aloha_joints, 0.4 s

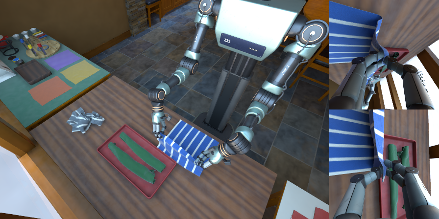R joints 23 -2 73 24 -72 -8, 638 -125 917, 40 42 -81, 90 0 44, 0, tips 0 -4 143, 12 7 145, -12 5 145. L joints 24 -2 73 24 -72 -168, 639 121 917, 39 -43 -81, 91 32 27, 0, tips 0 3 143, 12 -3 145, -12 -4 145. Torso joints 836. Base. Camera 979 168 1724, -49 -38 -78, -61 79 0
[0.416, -0.037, 1.266, 0.426, -1.257, -2.926, 0.00, 0.000, 0.003, 0.143, 0.012, -0.003, 0.145, -0.012, -0.004, 0.145, 0.408, -0.032, 1.278, 0.426, -1.257, -0.139, 0.00, 0.000, -0.004, 0.143, 0.012, 0.007, 0.145, -0.012, 0.005, 0.145, 0.836, 0.000, 0.000, 0.000]

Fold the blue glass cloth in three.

[0.324, -0.047, 1.312, 0.397, -1.168, -2.939, 0.00, 0.000, -0.012, 0.134, 0.012, 0.009, 0.139, -0.012, 0.009, 0.138, 0.313, -0.039, 1.323, 0.406, -1.160, -0.168, 0.00, 0.000, 0.011, 0.135, 0.012, -0.006, 0.139, -0.012, -0.007, 0.139, 0.836, 0.000, 0.000, 0.000]
